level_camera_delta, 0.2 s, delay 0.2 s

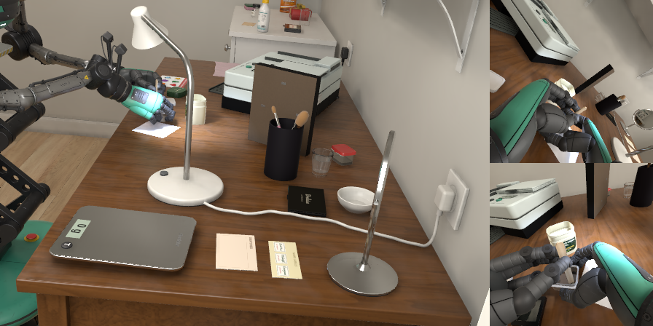R -190 510 1435, 23 71 67, 95 -2 -31, 32, tips 15 21 124, 24 67 125, 7 68 125, -10 43 56, -22 42 51. L -207 439 1436, 50 10 -86, -86 -6 -51, 0, tips 15 -42 124, 24 -54 125, 5 -54 125, -11 -43 56, -22 -42 51. Base. Camera 529, 4 41 91, 100 -9 0

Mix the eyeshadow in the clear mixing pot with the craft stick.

R500500500500500500485t501521495i499491497m499490497r500499501l500500500 L506500501500500498500t501484494i498506497m500510495r500500500l500500500 B500500500
